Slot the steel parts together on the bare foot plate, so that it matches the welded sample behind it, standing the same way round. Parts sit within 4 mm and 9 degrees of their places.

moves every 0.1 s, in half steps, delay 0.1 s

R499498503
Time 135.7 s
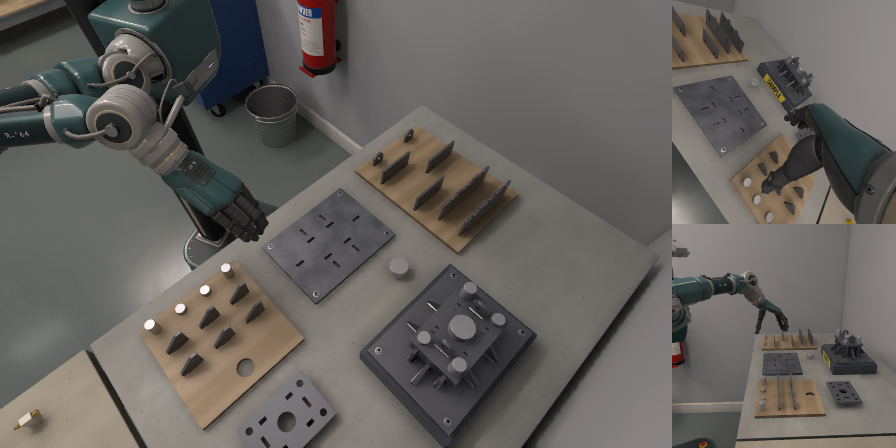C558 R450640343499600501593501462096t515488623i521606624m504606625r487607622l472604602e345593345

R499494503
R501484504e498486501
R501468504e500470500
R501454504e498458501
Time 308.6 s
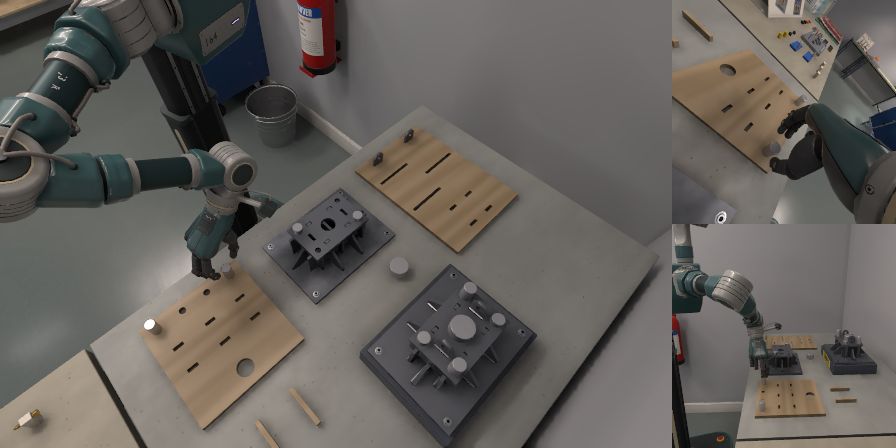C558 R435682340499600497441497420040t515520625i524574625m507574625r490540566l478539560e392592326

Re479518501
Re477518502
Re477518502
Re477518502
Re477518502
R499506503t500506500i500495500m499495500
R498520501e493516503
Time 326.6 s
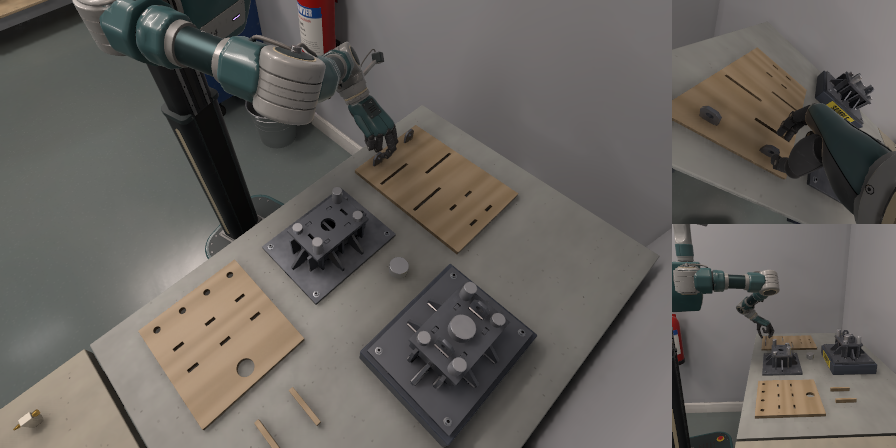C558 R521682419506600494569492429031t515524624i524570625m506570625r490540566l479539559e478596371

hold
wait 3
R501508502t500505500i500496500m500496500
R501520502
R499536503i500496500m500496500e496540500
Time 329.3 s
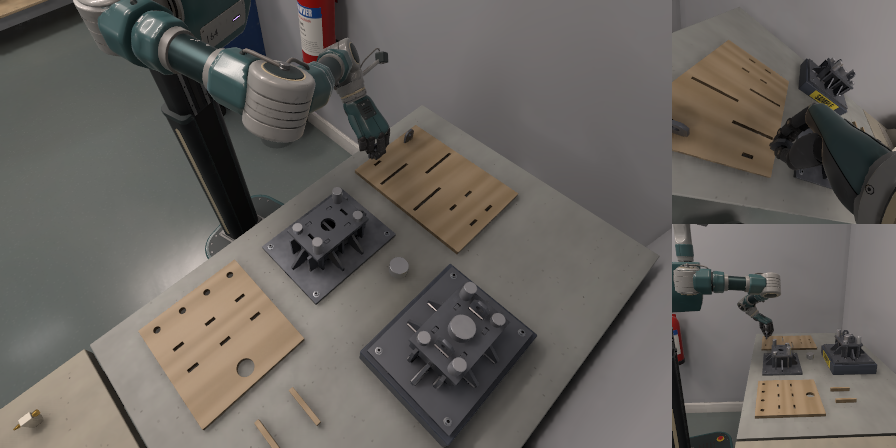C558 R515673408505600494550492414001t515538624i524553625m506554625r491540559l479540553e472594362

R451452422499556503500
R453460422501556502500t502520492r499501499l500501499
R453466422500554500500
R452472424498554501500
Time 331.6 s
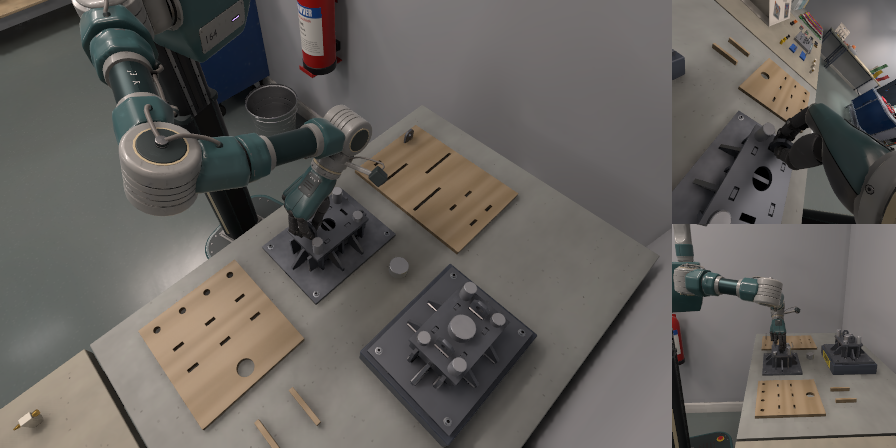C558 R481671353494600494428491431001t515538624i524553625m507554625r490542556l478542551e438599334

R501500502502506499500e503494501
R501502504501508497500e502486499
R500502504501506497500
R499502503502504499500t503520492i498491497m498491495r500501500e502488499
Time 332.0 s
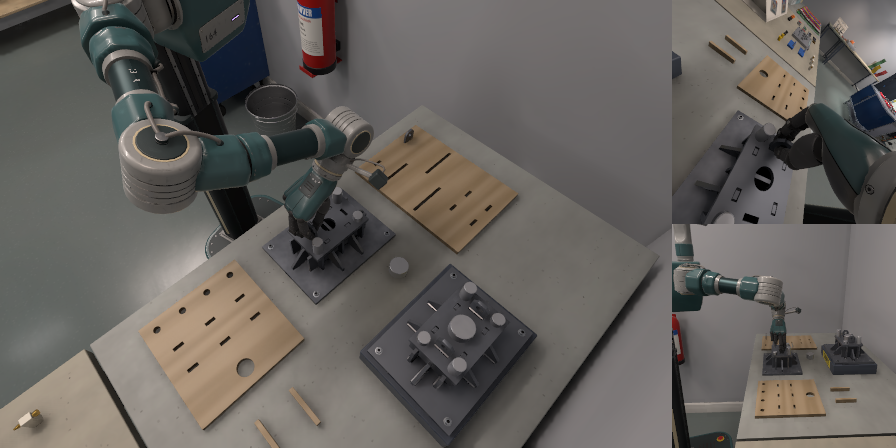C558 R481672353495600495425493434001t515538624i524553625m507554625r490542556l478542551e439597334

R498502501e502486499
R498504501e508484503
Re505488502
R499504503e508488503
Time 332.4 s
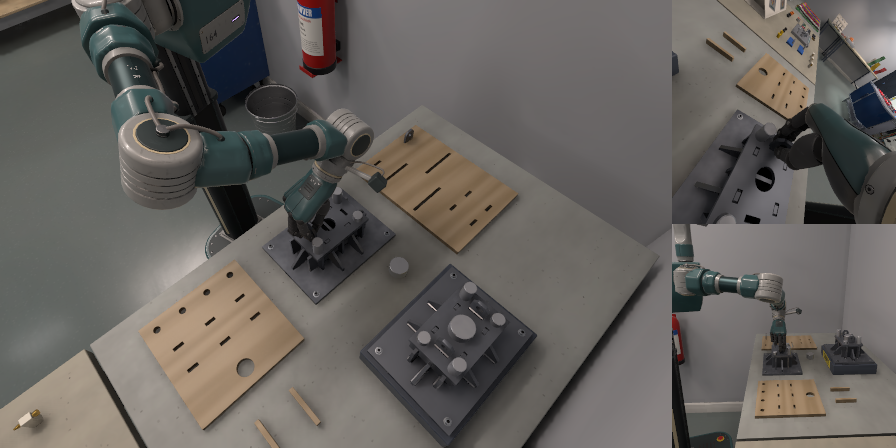C558 R481673353495600495425493434001t515538624i525553626m506554625r490543556l478542551e440594334

R499508503e508492503
R500506504e508488503
R500508504e508488503
R500506504e508490503
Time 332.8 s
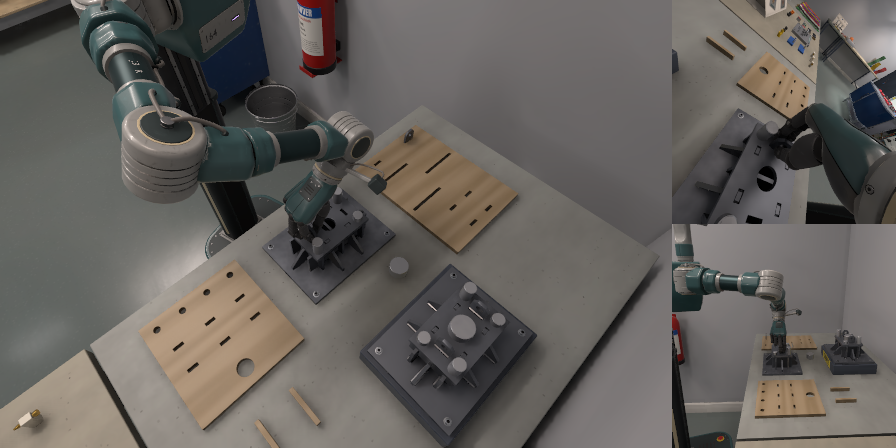C558 R481674353495600495425493434001t515538624i525553626m506554625r490543556l478542551e441592335

hold
R499502503
R499502503500500500500
hold
Rt502515495i498493497m500493497
R499500503t501505499i499498499m500498499
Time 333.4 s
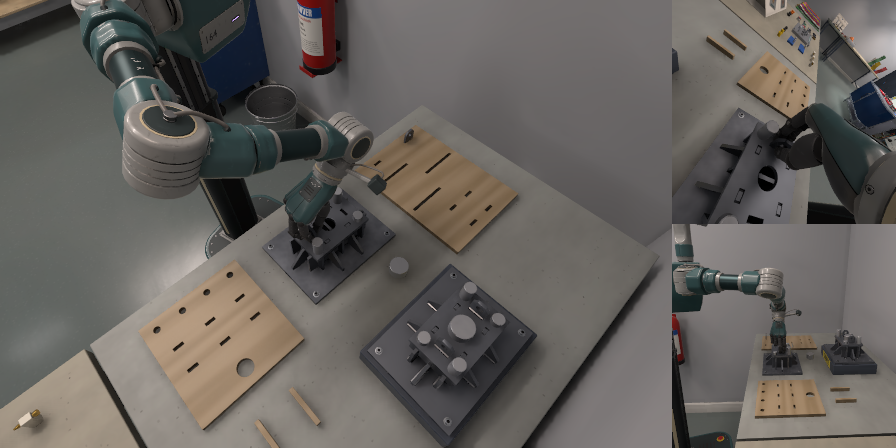C558 R481675353495600495425493435002t515537625i524554626m506555625r490543556l478542551e442591335

R499498503t500499500i500501500m500501500
Rt500499500i500501500
R499494503t500499500i500502500m500502500
R499484503t500498500i500502500m500502500
R502472506500498500500t500495500i500507500m500505500r500499501l500499501e506472504
R512454519500490500500t500490500i500511500m500510500r500500503e514452510
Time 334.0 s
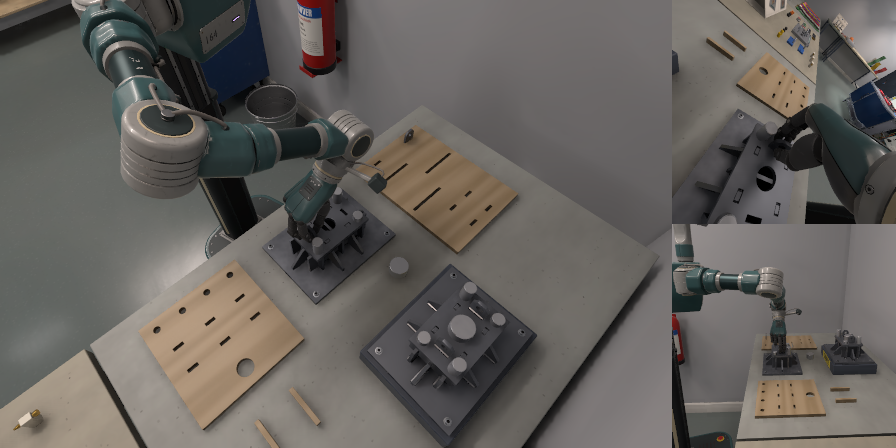C558 R481672353495600495425493434009t515534625i525558626m506558625r490543556l478542551e442589335

R526442539500480500500t500493500i499509500r500499504l501498505e526448518
R544452571498466501500l501499504e552456536
R561474594498452501500r500498506l501499506e580462559
R573490609498444501500t500499500e589474571
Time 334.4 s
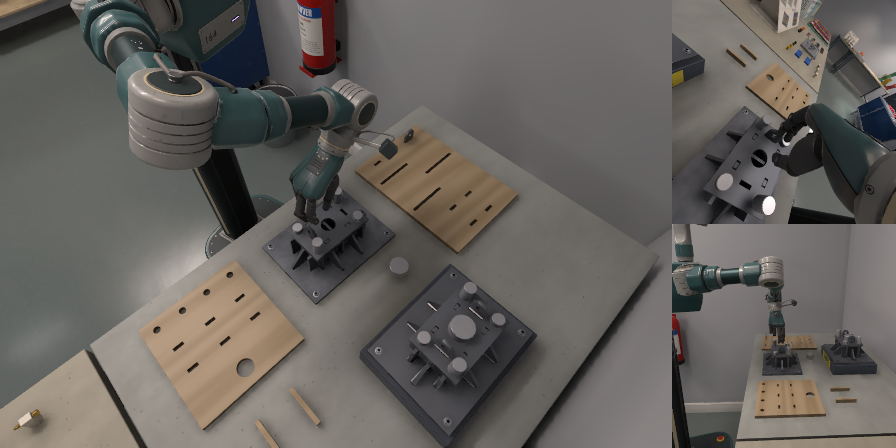C558 R489663365496600494441493420025t515527625i524567626m506567625r490541562l479540556e452579343

R574498611500444500500r500499504l500499503e585490577
R572504610500444500500
R571508608499444498500r500500501l500500501
R571512608499444498500
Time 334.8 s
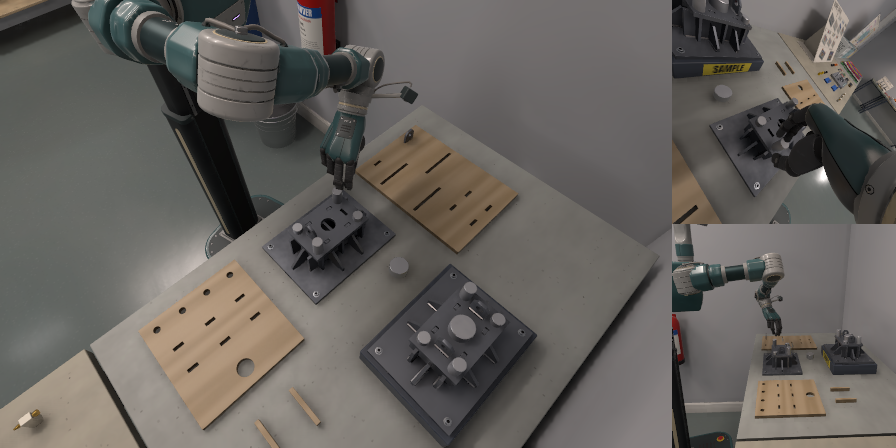C558 R505664386498600492477492403025t515527625i524567626m506567625r490540565l479539559e469578359

R571514608500444500500
R573516607500444500500e545536567
R573520607501442497500e536570555
R572524605501444497500
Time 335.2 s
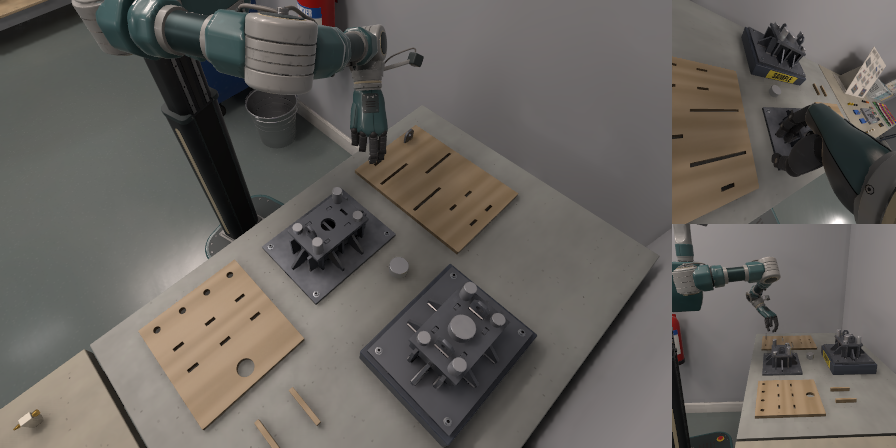C558 R520667407501600492516492402025t515527625i524567626m506567625r490540566l479539560e478585373

R572526605499444498500
R575530606499444498500
R571536603501444497500
R562540590501452497500e495638526
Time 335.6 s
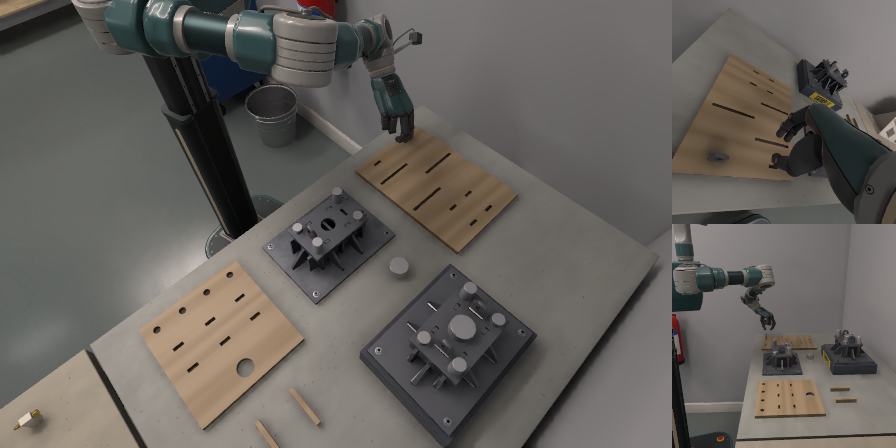C558 R535673428504600493552492415025t515527625i524567626m506567625r490540566l479539560e485591388

R551540573501460497500e471700507
R531542537500476500500e466662506
R517530517499486496500e480576514
R505518507e489530504
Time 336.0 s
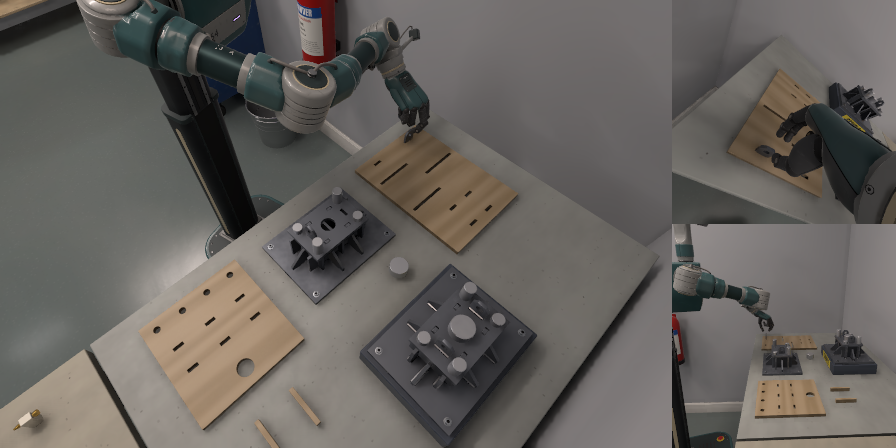C558 R543680440505600494569492428025t515526625i524567626m506567625r490540566l479539560e480619391

hold
hold
hold
hold
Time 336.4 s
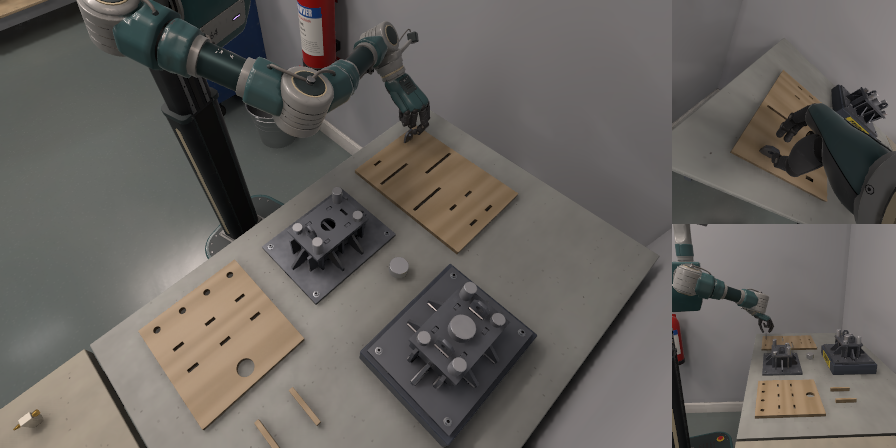C558 R543682440506600494569491428025t515526625i524567626m506567625r490540566l479539560e480620391

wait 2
R498510501t500506500i500494500m500495500
R496520501e491524504
R496536501t500506499i500493499m500495500e486540508
R496544501t500505499i500493499m500495500e484540508
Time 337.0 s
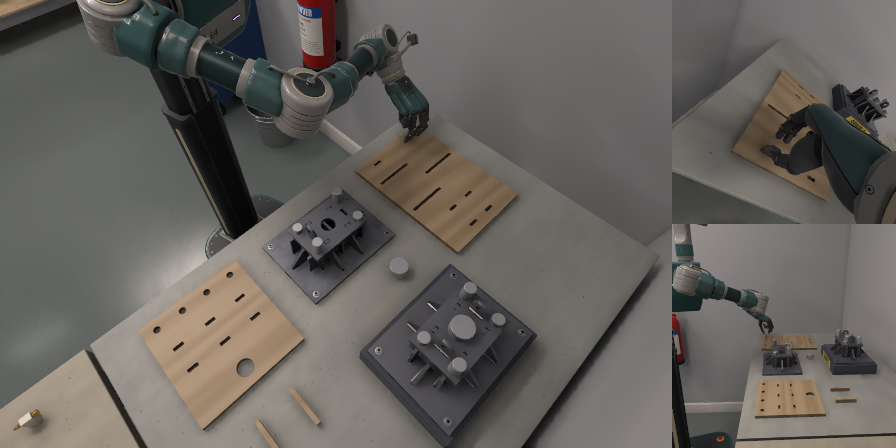C558 R543684440506600494569491428016t515531625i524562626m506563625r490540566l479539560e478625392

R498540501t500504500i500494500m500495500
R498526501i500496500m500495500
R498512501t500503500i500495500m500495500
R498506501t500504500i500495500m500495500
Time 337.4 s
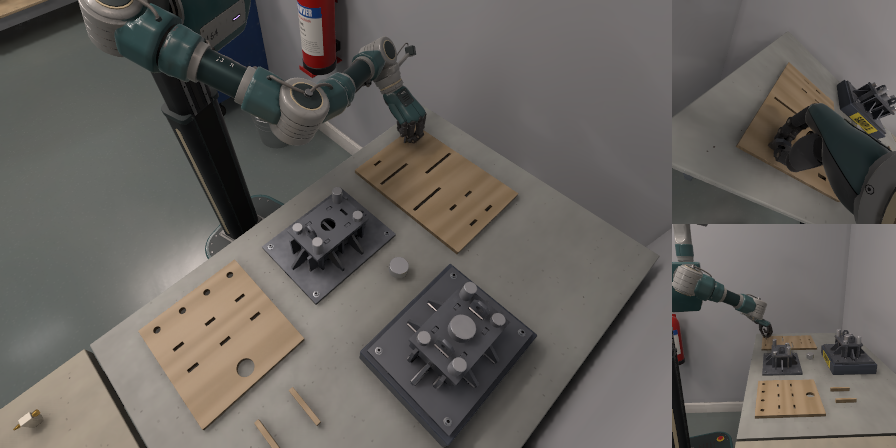C558 R543691440506600494569491428006t515535624i524555626m506557625r490540566l479539560e477628393

Rt500499500i500499500m500495500
Rt501505499i499497499m500498499
R498500501t502513495i498494497m499496497r500500498l500500498
R498496501t502521492i498491496m499494495r500500497l501500497
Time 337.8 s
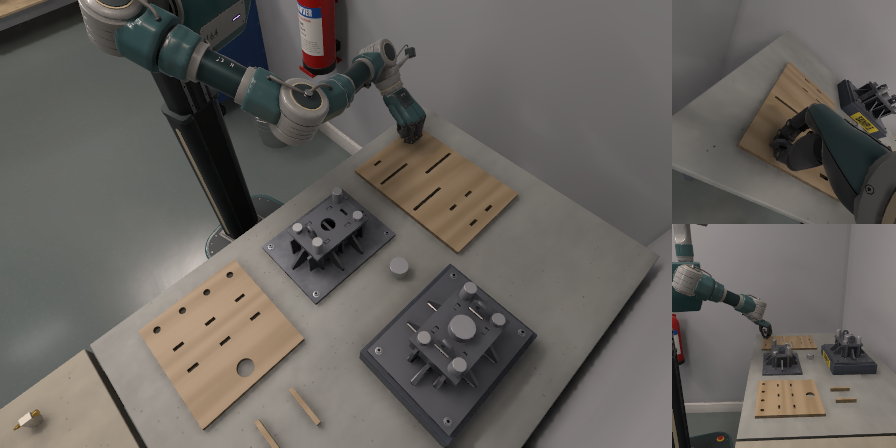C558 R543692440506600494569491428003t515536625i524553626m506554626r490540566l479539560e477628393

R498490501t502520492i498490496m499492495
R497480499m500491496r500500497l501501497
R493470494500504500500r500500497
R487460483500512500500i497490496r500500497l500500498
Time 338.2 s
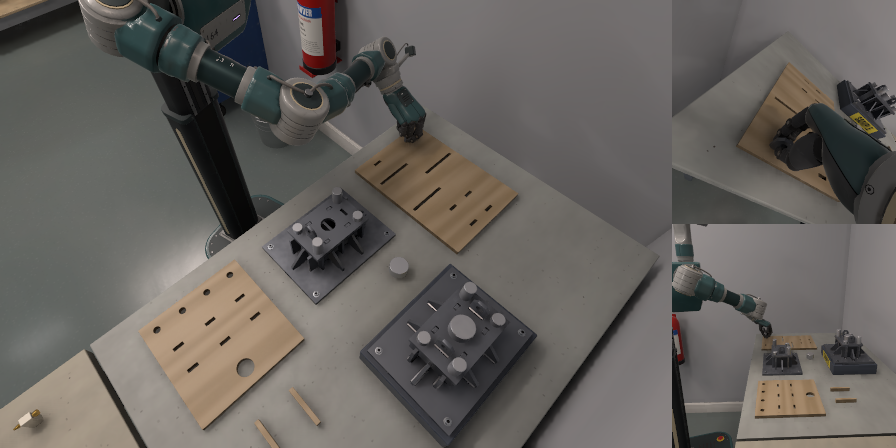C558 R543689440506600494569491428001t515538624i525553626m507554625r490540562l479540556e477627392

R475450462500526500500r500500497l500500498
R462442440500538500500
R451436422500548500500m498490495r500501497l500501498e493478449
R447436417501552502500e497462446
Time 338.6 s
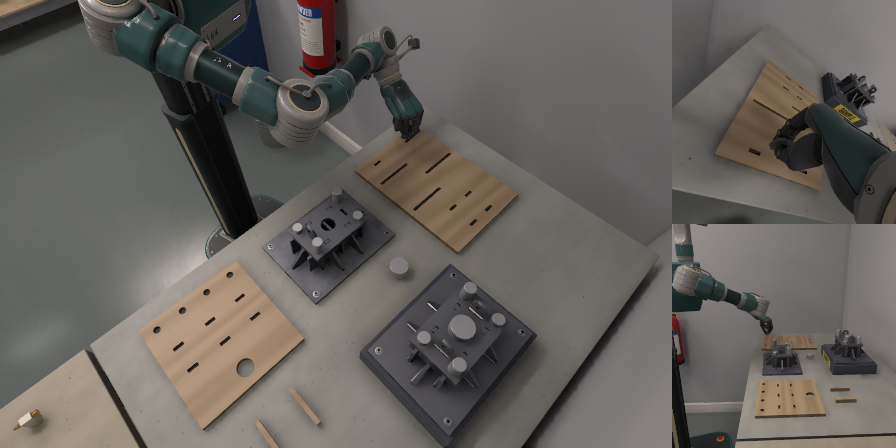C558 R538679431505600493554491416001t515538624i524553626m507554625r491540558l479540553e476623384

R447440415501554502500e502438444
R447444417500556500500t503519493r499501499l500501499e506410442
R447448415498556501500e502396444
R445452416499556503500e495398446
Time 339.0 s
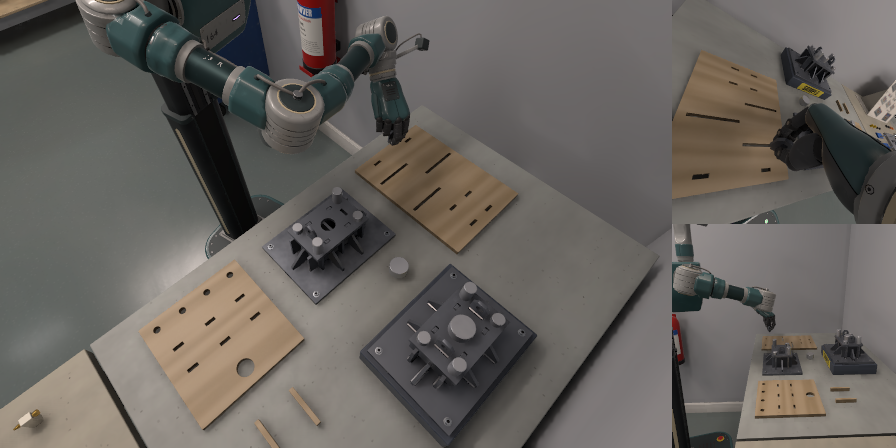C558 R527668414503600492519492402001t515538624i524553626m506554625r490542557l478541552e477608373

R445456416499554503500m500491495r500502499e484412446
R445462416501556502500e475424445
R447466415501556502500e469436446
R447474415501556502500
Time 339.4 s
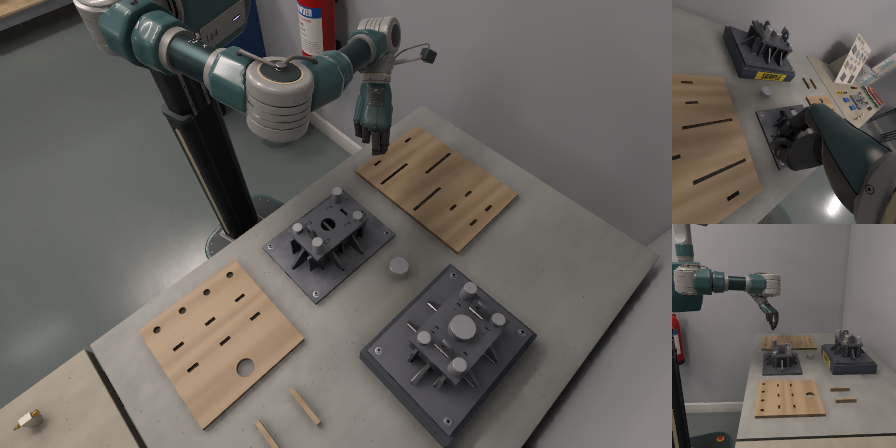C558 R516659397500600492481492402001t515538624i524553626m507554625r490543556l478542551e472592362

R447482415499554503500
R447496415499554503500
R448516419499554503500
R451538427501550502500
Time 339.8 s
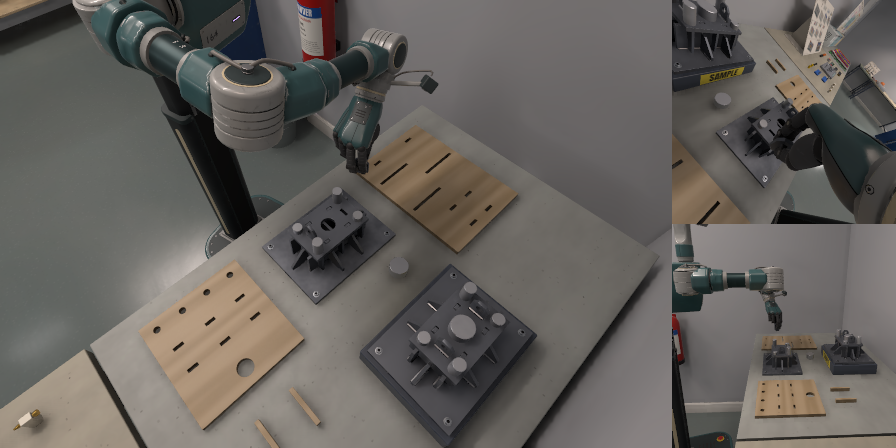C558 R505657379497600492447492416001t515538624i524553626m507554625r490543556l478542551e462590350

R464558445500538500500
R479564467498522501500
R489552489498510501500
R496534500
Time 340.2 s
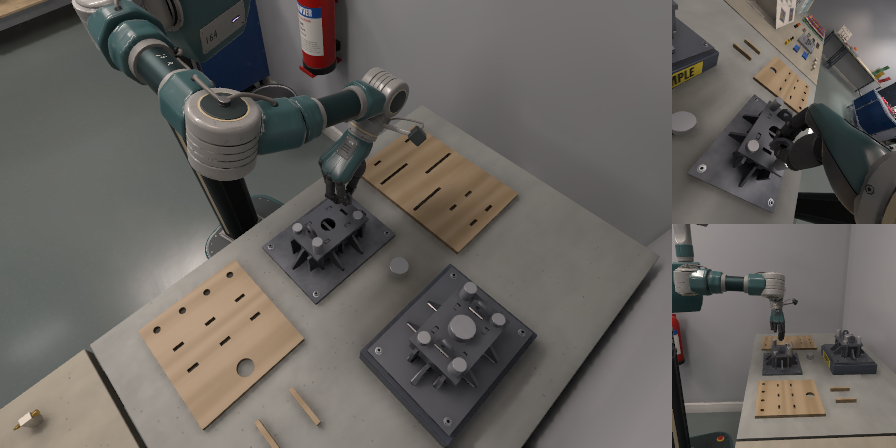C558 R498668369494600493429491430001t515538624i524553626m507554625r490543556l478542551e458597346

R499514503
R499504503
hold
hold
hold
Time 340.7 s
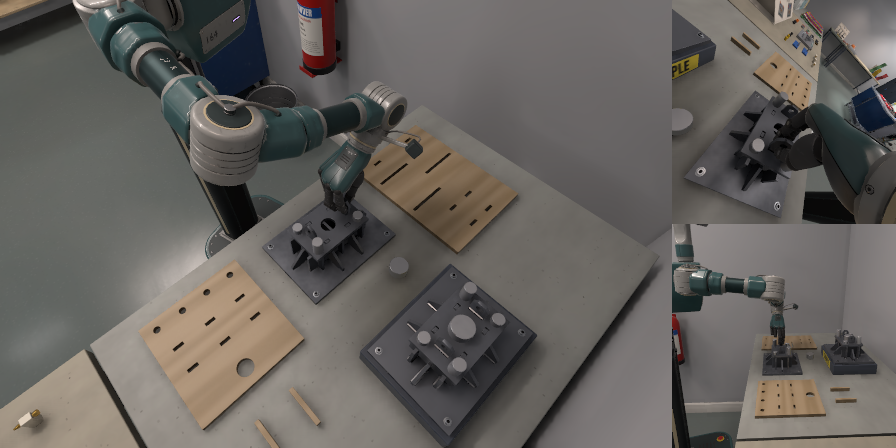C558 R498671369494600493428491431001t515538624i524553626m507554625r490543556l478542551e458598346

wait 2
R499500503500502500500
R501502504498506501500e509494507
R502502506498508501500e512492510
R502502506498508501500e512490510
Re509490507
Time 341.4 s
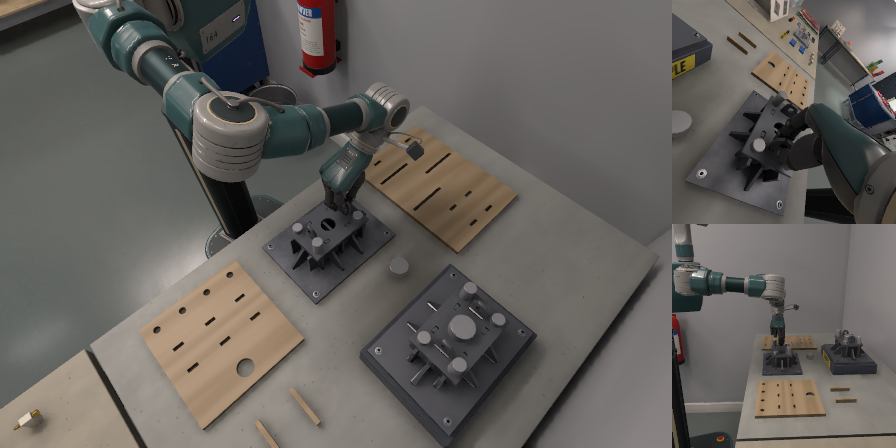C558 R499672369494600493425490434001t515538624i524553626m507554625r490543556l478542551e459597348

R499504503498502501500e509488507
R496504501e506486504
R498504501e506488504
R499504503e503488503
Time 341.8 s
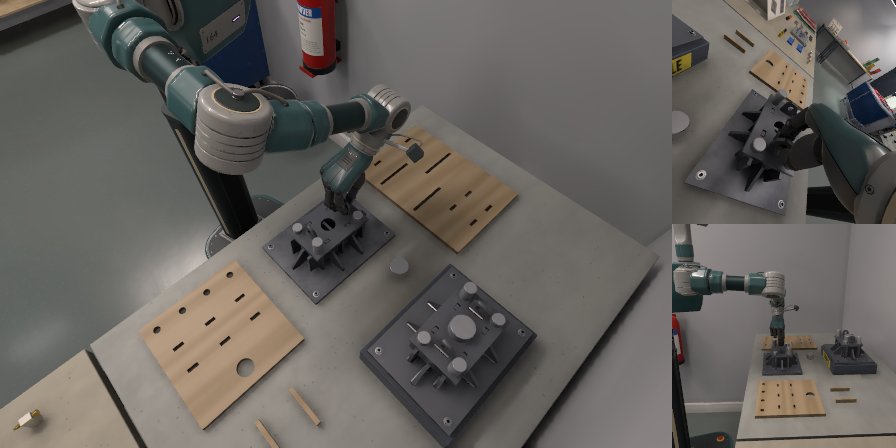C558 R498673369493599492425490435001t515538624i524553626m507554625r490543556l478542551e461594349

R500504504e507488506
R500506504e510486509
R500510504e510492509
R501508502e507494506
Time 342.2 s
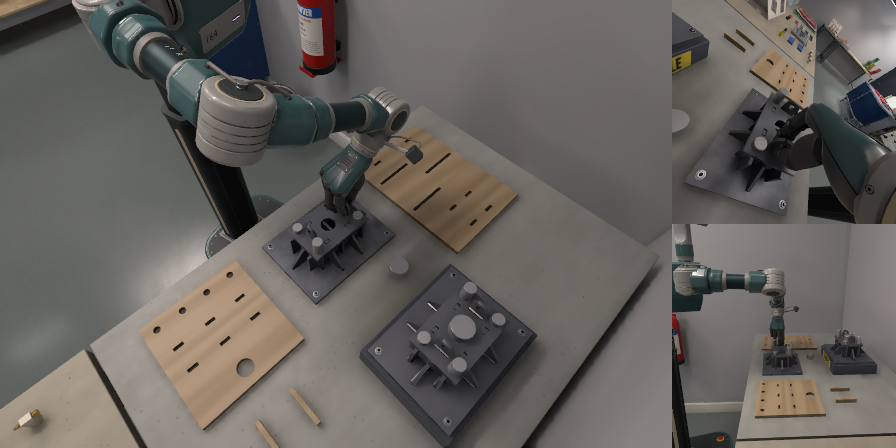C558 R498675369493599492425490435001t515538624i524553626m507554625r490543556l478542551e462592350

hold
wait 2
R499500503t503514495i497492497m499493497
R499498503t501505499i499497499m499498499
Rt500499500i500501500m500501500
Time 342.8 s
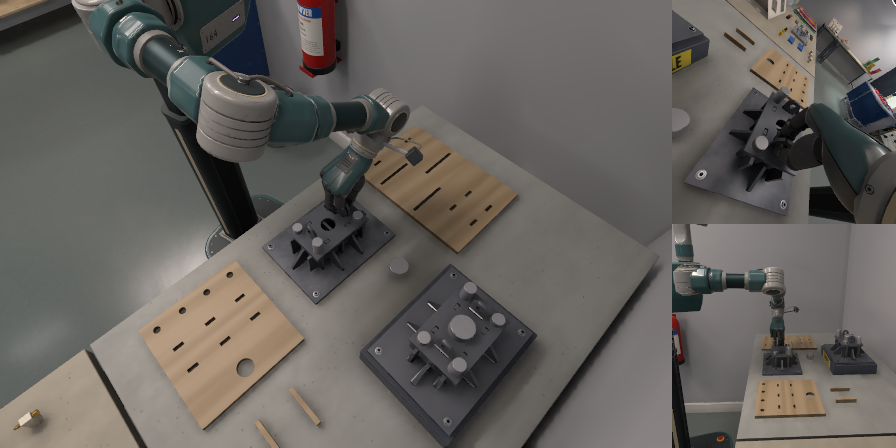C558 R498675369493599492425490435002t515537624i524553626m507555625r490543556l478542551e462591350

R499494503t500499500m500501500
R500486504t500498500i500502500m500502500
R501474502500498500500t500498500i500502500m500502500e501472502
R507464497500492500500t500495500i500507500m500506500r500499501l500499501e501456504
R515458490499482498500t500490500i500512500m500511500r500499502l500499504e499454503
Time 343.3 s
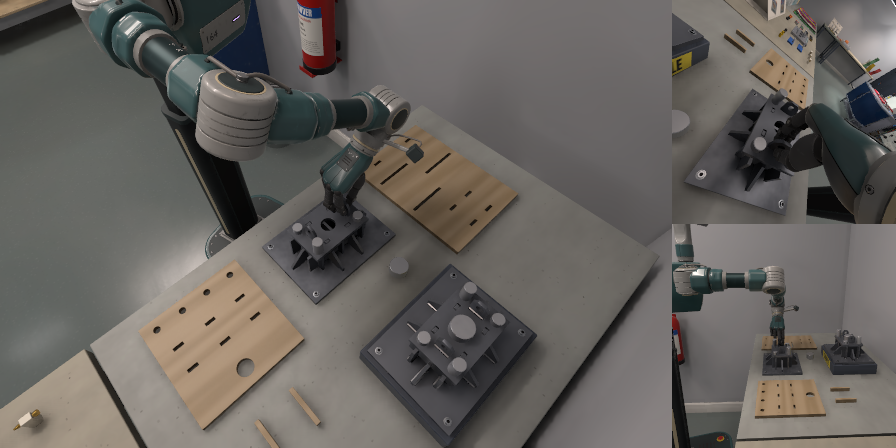C558 R498672369493599492425490434008t515534624i524556626m507557625r490543556l478542551e462586351

R528474479501466497500t500486500i500516500m500515500r500498506l500499503e496466500
R538498466504454499500t500483500i500517500m500517500r500499504l501499505
R545514460502448499500t500486500i500514500m500514500r500497504l501499504
R546518457501446497500t500492500r500498504l501499504e489504489
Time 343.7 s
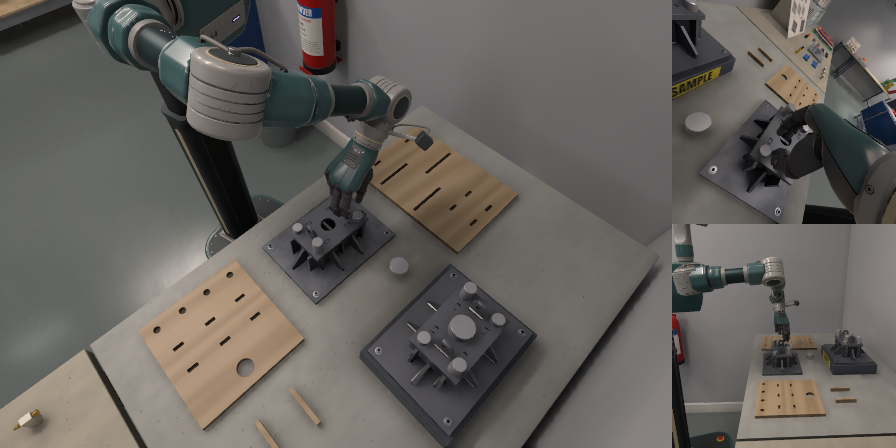C558 R505668363496600493444492418043t515517625i524576626m507576626r490541561l478540556e462582350

R546522459503446497500l500500502e485512484
R546524459503446497500e483510483
R546528459503446497500r500501501l500500501
R547528461501446497500r500501501
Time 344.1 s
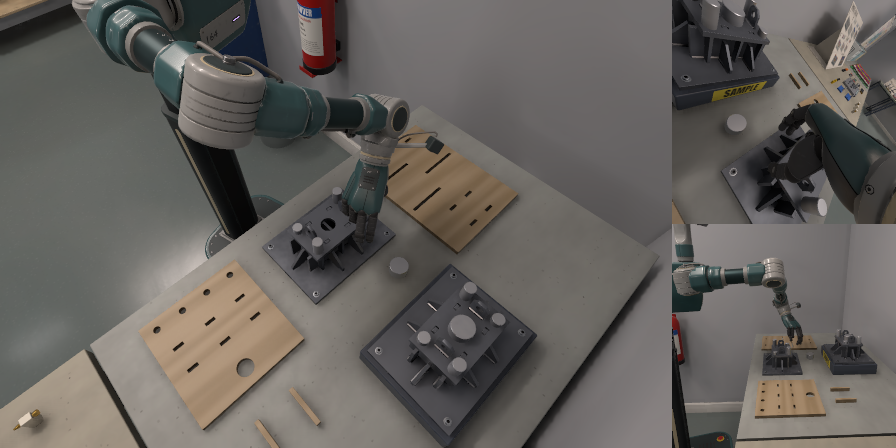C558 R514673354500600494478495403054t515512625i524581626m507581625r490539565l478539559e459583347

R547532461502446499500r500501501
R545534461504446499500e480526480
R540536464504452499500
R533534468502460499500e484534485
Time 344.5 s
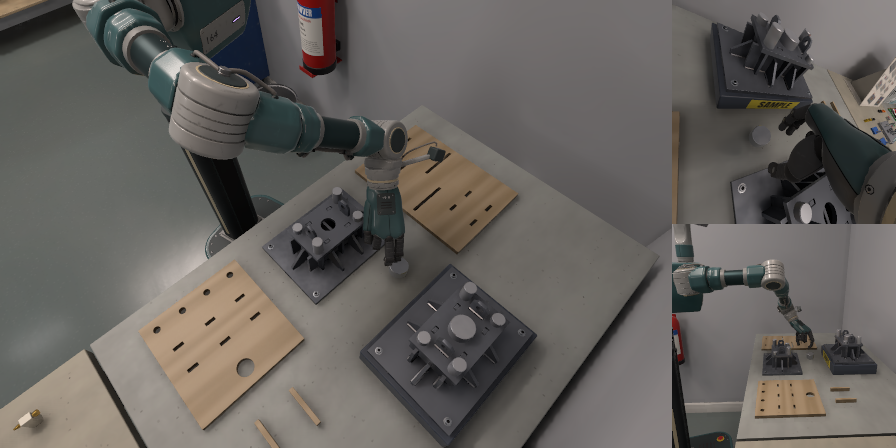C558 R524679346501600497515497401054t515512625i524581626m507581625r490540566l479539560e455587344

R523532481502472499500e489536489
R514524491501484497500
R506512498e494522496
R501504502499498498500
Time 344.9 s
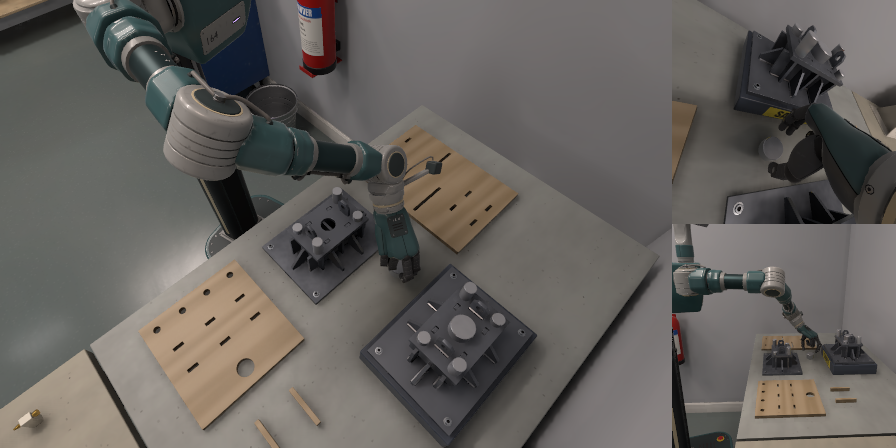C558 R528685342501600499532498405054t515512625i524581626m507581625r490540566l479539560e454592343

hold
hold
hold
hold
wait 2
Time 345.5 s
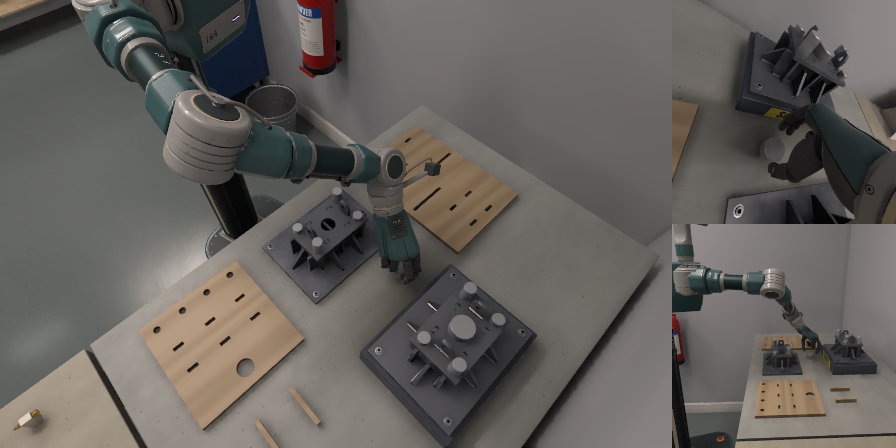C558 R528686342502600499532498405054t515512625i524581626m507581625r490540566l479539560e453593343

hold
hold
R501500504
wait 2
R499498503
hold
R499506503t500505500i499495500m499495500
R499520503
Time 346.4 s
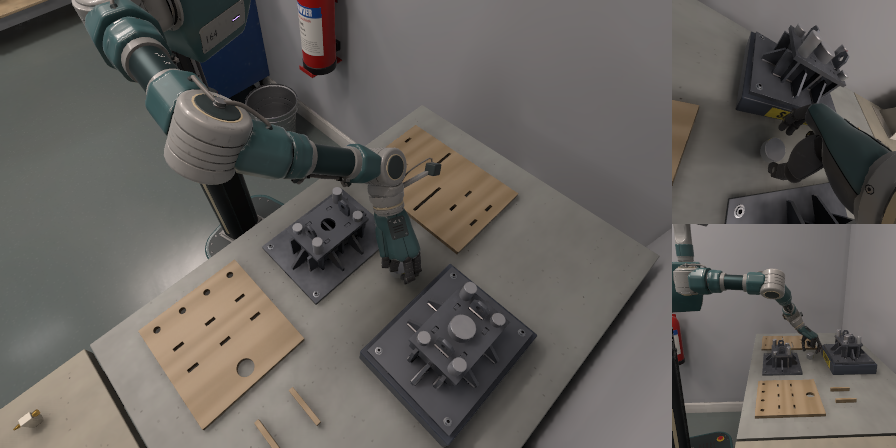C558 R529686342502600499532498405054t515512625i524581626m507581625r490540566l479539560e454593343

R497530503t500505500i500494500m500495500
R497530503t500504500i500494500m500495500
R499522503500500500500t500504500i500494500m500495500
R499514503t500504500i500493500m500495500
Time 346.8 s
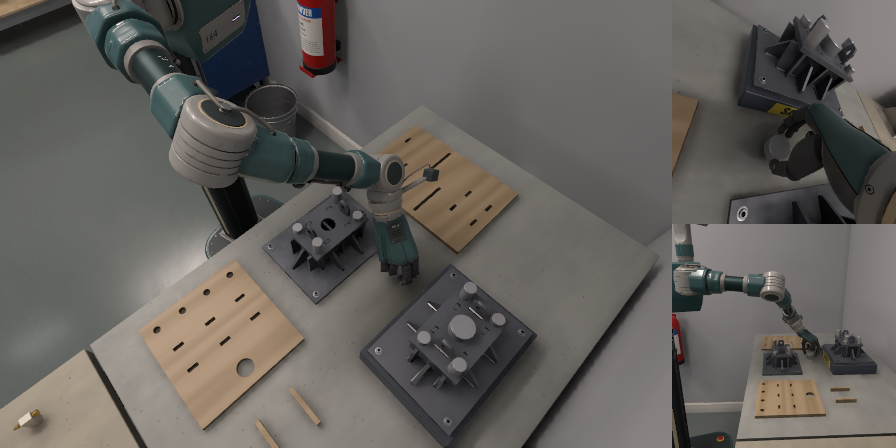C558 R528691342502600499532498405040t515518625i524573626m506574625r490540566l479539560e455597344

Rt500500499i500498500m500495500
Rt501504499i500496499m500498499
Rt501515497i499492498m500494498r500500498l500500498
Rt502525494i498488496m500491496r500500497l501500497
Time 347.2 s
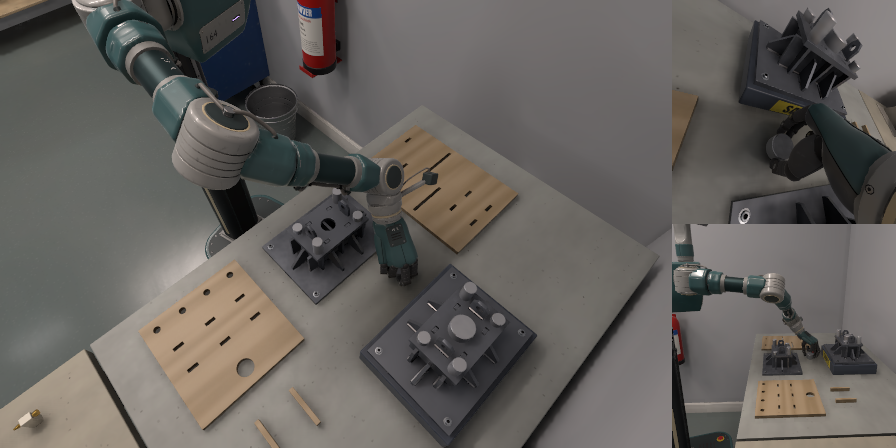C558 R528693342502600499532498405036t515519624i524570626m506571625r490540565l478539559e455597344

Rt502527493i498486496m500489496r500500497
R499496503m500488496r500500497l501501497
R499490503r500500497
R499484503r500500497l500500498
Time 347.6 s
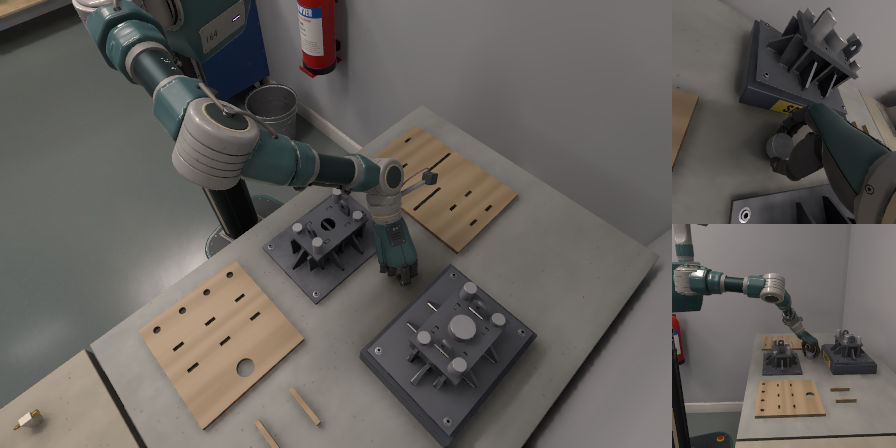C558 R528693342501600499532499405034t515520624i524569625m507570625r490540561l479540555e455597344

R490470508r500500497l500500498
R475454514
R455436523r500501498l500501498
R436424533
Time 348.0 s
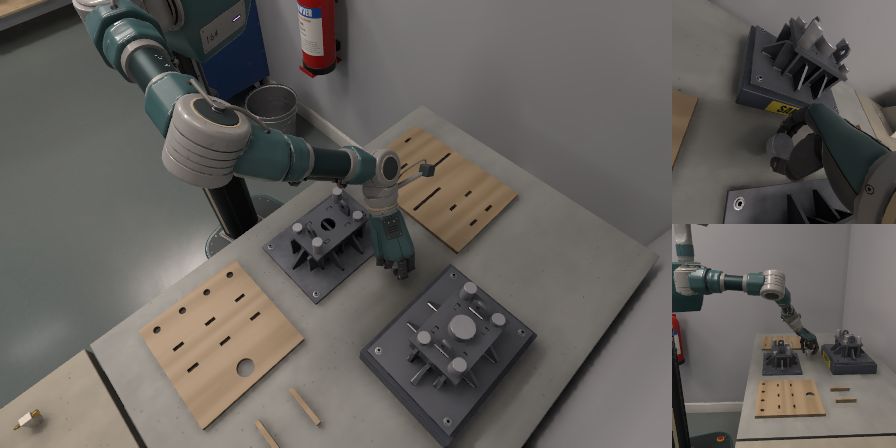C558 R524685344502600499532498405034t515520624i524570625m507570625r491540558l479540553e451591341

R418420542
R408424546t503526493r499501499l500501498
R403432550
R400442551499500503500e451460482
